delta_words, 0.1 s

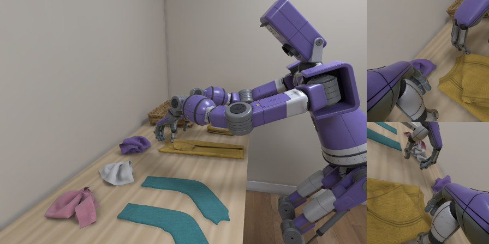R -31 454 1275, -10 99 4, -82 -6 -56, 45, tips 15 17 125, 21 76 125, 4 78 126, -13 76 121. L -89 437 1102, 0 100 0, 78 -1 -62, 41, tips 15 -19 124, 21 -75 125, 4 -75 125, -13 -75 121. Base. Camera 1333, -1 30 95, 100 3 0

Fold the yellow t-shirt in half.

R left 9 down 1 away 6 tipnear 1 cw 8 tipright 2 close 6t500504500i500498500m500497500r500500500 L left 6 down 7 away 18 ccw 1 open 1t500500500i500500500m500500500r500500500 B500500500
